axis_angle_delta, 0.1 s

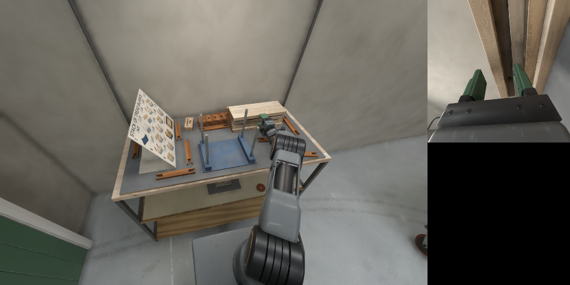R 737 -303 115, 100 2 0, 0 0 -100, 55. Base. Head -12 46. Camera 19 150 727, 68 -14 -72, -20 -98 0

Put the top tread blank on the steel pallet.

position: 0.7 -0.2 0.1
base: 0.0 0.0 0.0
head: -0.1 0.0
